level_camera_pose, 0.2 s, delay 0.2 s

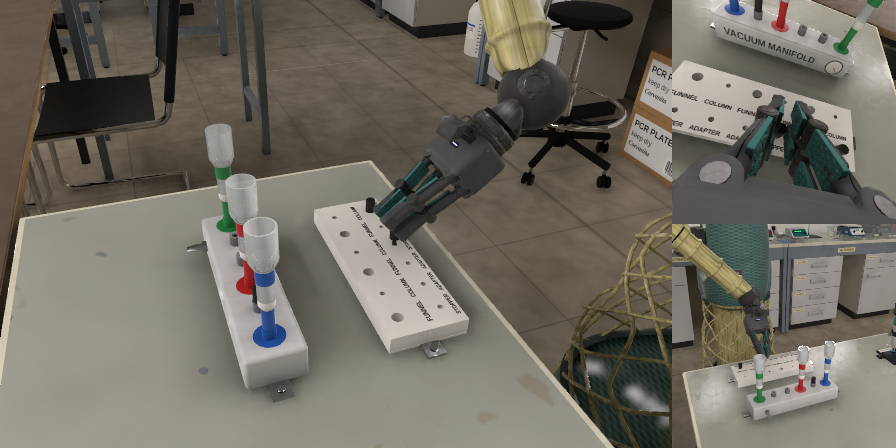R 85 428 637, -72 65 -25, -34 -1 94, 12. Camera 497, 0 57 82, 100 -1 0
R521607409428565475466499594012

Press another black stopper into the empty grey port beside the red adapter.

R505596404428564475467499594000
